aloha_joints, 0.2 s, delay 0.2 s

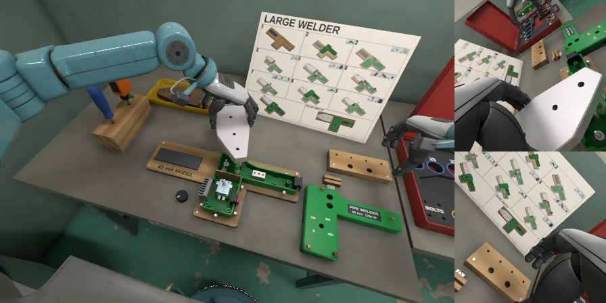R joints -42 125 42 123 57 -51 81, 524 -260 902, 0 0 -100, 100 0 0, 64, tips 15 7 124, 24 86 126, 6 87 126. L joints 90 44 -81 100 89 -56 -13, 538 113 887, 0 0 -100, -40 91 0, 77, tips 15 -1 124, 24 -93 125, 7 -93 125. Torso joints 220. Base. Head 16 53. Camera 177 21 1264, 57 16 -80, 28 -96 0
[1.578, 0.761, -1.413, 1.747, 1.560, -0.977, -0.222, 0.80, 0.015, -0.001, 0.124, 0.024, -0.093, 0.125, 0.007, -0.093, 0.125, -0.739, 2.186, 0.733, 2.148, 0.999, -0.896, 1.405, 0.67, 0.015, 0.007, 0.124, 0.024, 0.086, 0.126, 0.006, 0.087, 0.126, 0.220, 0.000, 0.000, 0.000, 0.280, 0.932]

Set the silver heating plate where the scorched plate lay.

[1.549, 0.761, -1.313, 1.572, 1.948, -1.300, -1.014, 0.65, 0.018, -0.049, 0.115, 0.022, -0.068, 0.124, 0.006, -0.068, 0.121, -0.739, 2.185, 0.733, 2.149, 0.996, -0.896, 1.406, 0.67, 0.015, 0.006, 0.125, 0.024, 0.087, 0.126, 0.006, 0.087, 0.126, 0.220, 0.000, 0.000, 0.000, 0.282, 0.930]
